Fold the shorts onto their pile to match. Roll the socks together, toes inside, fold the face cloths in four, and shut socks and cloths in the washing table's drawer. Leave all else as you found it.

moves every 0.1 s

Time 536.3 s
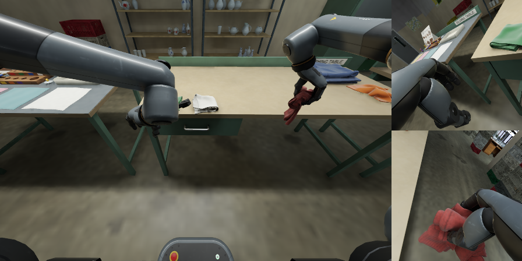C545 R613572371503600506588500453015t517530624i525562625m506561625r487555621e598518292 L459584335484598513575521437053t517488623i527418625m506418625r484418621e413502283 E500545

hold
hold
hold
L508508506501504501500
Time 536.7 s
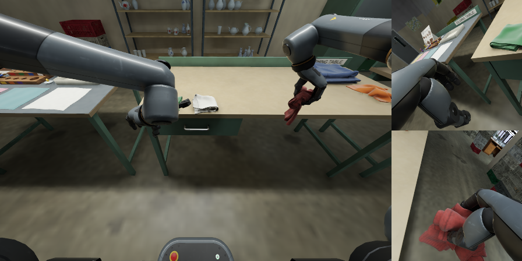C545 R613572371504600506588500453015t517530624i525562625m506561625r487555621e598518292 L459584335484598513575521437053t517488623i527418625m506418625r484418621e413502283 E500545

L516516512503508502500
L521520515504510502500
L522521516504511501500
L523522516504512502500
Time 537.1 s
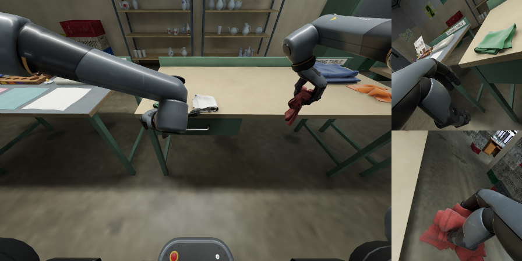C545 R613572371503600506588500453015t517530624i525562625m506561625r487555621e598518292 L468592342484597520565526429053t517488623i527418625m506418625r484418621e421504291 E500545

L523523517505512502500
L525524518505513502500
L525526519505513502500
L525526520505513502500
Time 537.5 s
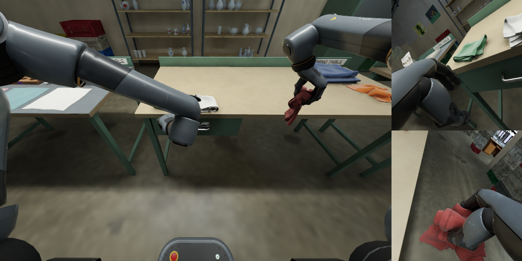C545 R613572371504600506588500453015t517530624i525562625m506561625r487555621e598518292 L478603350485594530549533420053t517488623i527418625m506418625r484418621e431510299 E500545

L525526519505514502500
L525525519506514502500
L525525519506513502500
L525525519505513502500
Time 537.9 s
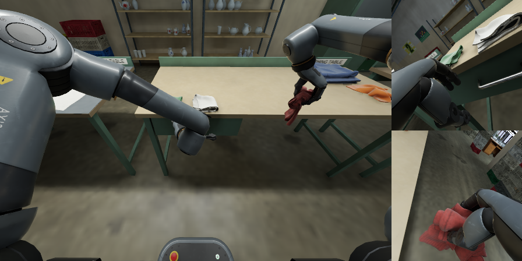C545 R613572371504600506588500453015t517530624i525562625m506561625r487555621e598518292 L488613358488592538533540415053t517488623i527418625m506418625r484418621e442518306 E500545

L524524518505513502500
L522523517505512502500
L521522517504512502500
L519520516504511501500
